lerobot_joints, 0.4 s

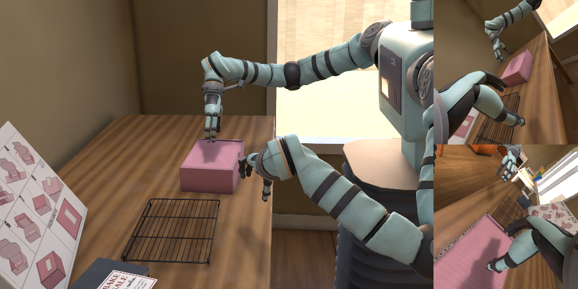R joints 57 40 -34 83 114 -95 -15, 537 -120 943, 0 0 -100, 12 99 0, 66, tips 13 0 104, 18 78 105, 3 78 105. L joints 14 40 -5 124 95 -78 0, 414 173 928, 12 -33 -93, -53 77 -35, 66, tips 13 0 105, 18 -79 105, 3 -79 105. Torso joints 255. Base. Camera 398 1065 1378, 10 -92 -37, -99 -10 -3
{"right_j1.pos": 57.4, "right_j2.pos": 40.0, "right_j3.pos": -33.6, "right_j4.pos": 82.9, "right_j5.pos": 114.2, "right_j6.pos": -94.7, "right_j7.pos": -15.5, "right_grip.pos": 82, "right_thumb_x.pos": 13.1, "right_thumb_y.pos": 0.0, "right_thumb_z.pos": 104.3, "right_index_x.pos": 17.7, "right_index_y.pos": 78.3, "right_index_z.pos": 105.1, "right_middle_x.pos": 3.5, "right_middle_y.pos": 78.4, "right_middle_z.pos": 105.0, "left_j1.pos": 13.5, "left_j2.pos": 40.4, "left_j3.pos": -4.9, "left_j4.pos": 123.7, "left_j5.pos": 95.5, "left_j6.pos": -78.4, "left_j7.pos": 0.3, "left_grip.pos": 82, "left_thumb_x.pos": 12.8, "left_thumb_y.pos": 0.0, "left_thumb_z.pos": 104.8, "left_index_x.pos": 17.6, "left_index_y.pos": -78.8, "left_index_z.pos": 104.9, "left_middle_x.pos": 3.0, "left_middle_y.pos": -79.2, "left_middle_z.pos": 105.3, "t1.pos": 255.2, "forward.pos": 0.0, "left.pos": 0.0, "turn_left.pos": 0.0}

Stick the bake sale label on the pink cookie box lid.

{"right_j1.pos": 57.1, "right_j2.pos": 40.3, "right_j3.pos": -33.2, "right_j4.pos": 82.2, "right_j5.pos": 114.7, "right_j6.pos": -94.8, "right_j7.pos": -16.5, "right_grip.pos": 81, "right_thumb_x.pos": 13.1, "right_thumb_y.pos": -0.3, "right_thumb_z.pos": 104.0, "right_index_x.pos": 18.3, "right_index_y.pos": 77.8, "right_index_z.pos": 104.8, "right_middle_x.pos": 3.2, "right_middle_y.pos": 78.5, "right_middle_z.pos": 105.4, "left_j1.pos": 14.4, "left_j2.pos": 40.1, "left_j3.pos": -5.8, "left_j4.pos": 123.7, "left_j5.pos": 94.5, "left_j6.pos": -78.7, "left_j7.pos": 1.3, "left_grip.pos": 82, "left_thumb_x.pos": 13.0, "left_thumb_y.pos": -0.3, "left_thumb_z.pos": 104.3, "left_index_x.pos": 17.6, "left_index_y.pos": -78.7, "left_index_z.pos": 104.9, "left_middle_x.pos": 3.1, "left_middle_y.pos": -79.0, "left_middle_z.pos": 105.3, "t1.pos": 255.1, "forward.pos": -8.9, "left.pos": 39.4, "turn_left.pos": 0.8}
